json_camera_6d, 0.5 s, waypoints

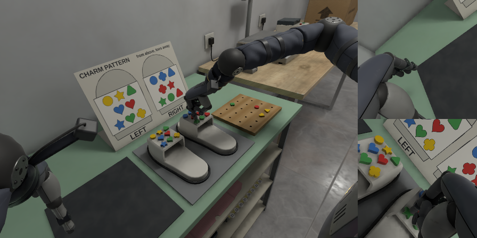R 62 -9 676, 10 81 58, -89 -19 41, 0, tips 21 44 80, 17 51 125, 6 44 74, -10 40 67, -23 38 60. L -225 158 364, 10 81 58, 68 37 -63, 96, tips 15 12 123, 21 -103 125, 4 -106 126, -13 -107 121, -28 -104 102. Camera 491, -10 -81 -58
{"right": {"position": [0.062, -0.009, 0.676], "rotation": [-0.443, 0.561, -0.699, -0.891, -0.189, 0.413], "gripper": 0.000, "thumb": [0.021, 0.044, 0.080], "index": [0.017, 0.051, 0.125], "middle": [0.006, 0.044, 0.074], "ring": [-0.010, 0.040, 0.067], "little": [-0.023, 0.038, 0.060]}, "left": {"position": [-0.225, 0.158, 0.364], "rotation": [0.726, -0.458, 0.512, 0.680, 0.369, -0.634], "gripper": 0.096, "thumb": [0.015, 0.012, 0.123], "index": [0.021, -0.103, 0.125], "middle": [0.004, -0.106, 0.126], "ring": [-0.013, -0.107, 0.121], "little": [-0.028, -0.104, 0.102]}}

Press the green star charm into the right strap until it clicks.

{"right": {"position": [0.065, 0.011, 0.687], "rotation": [-0.443, 0.561, -0.699, -0.891, -0.187, 0.414], "gripper": 0.000, "thumb": [0.021, 0.044, 0.080], "index": [0.018, 0.047, 0.125], "middle": [0.006, 0.044, 0.074], "ring": [-0.010, 0.040, 0.067], "little": [-0.022, 0.038, 0.060]}, "left": {"position": [-0.225, 0.158, 0.364], "rotation": [0.726, -0.458, 0.513, 0.680, 0.369, -0.634], "gripper": 0.096, "thumb": [0.015, 0.012, 0.123], "index": [0.021, -0.105, 0.125], "middle": [0.004, -0.107, 0.126], "ring": [-0.013, -0.107, 0.121], "little": [-0.028, -0.104, 0.102]}}
